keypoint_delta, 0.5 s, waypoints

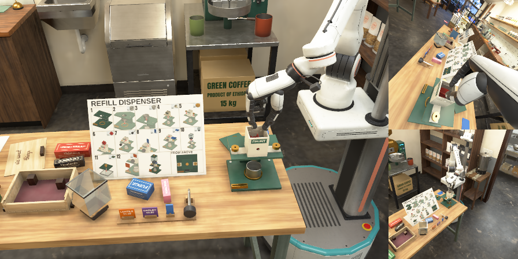R 191 699 939, -11 99 -3, -99 -10 12, 8, tips 21 41 178, 24 78 178, 9 64 89, -14 61 79, -31 59 72. Base. Camera 940, -2 61 80, 100 3 0

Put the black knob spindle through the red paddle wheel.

R500488499494499502506501500t500508499i499505500m500498511r500496512l501497507 B500500500
